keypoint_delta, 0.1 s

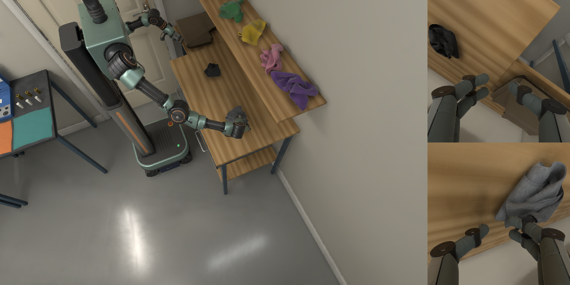R 105 1297 773, 22 72 65, -63 -41 66, 29, tips 0 -23 145, 12 22 147, -12 23 147. L -314 1196 1374, 50 87 6, -69 35 63, 28, tips 0 23 145, 12 -22 146, -12 -22 146. Base. Camera 2148, -6 90 44, 100 6 0

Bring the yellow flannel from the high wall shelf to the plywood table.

R497493492505502493506504495t500500500i500500500m500500500 L500500500503499498497502503t500500500i500499500m500499500 B500500500
